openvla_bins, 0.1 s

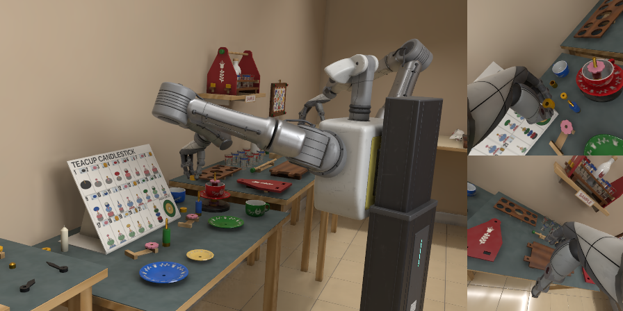R 352 -140 2125, -5 98 18, -76 -15 63, 104, tips 9 -10 133, 25 112 135, 7 113 135, -11 113 131. L -150 73 1756, -4 98 18, 71 16 -69, 18, tips 15 -31 134, 26 -65 136, 7 -65 135, -11 -47 60. Base. Camera 570, 5 -98 -19

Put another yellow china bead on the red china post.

128 128 128 128 128 128 255 128 128 128 128 128 128 128 128 128 128 128 128 137 124 144 128 126 128 7 128 128 128 128 128 128 128 128 128 128 128 128 128 128 128
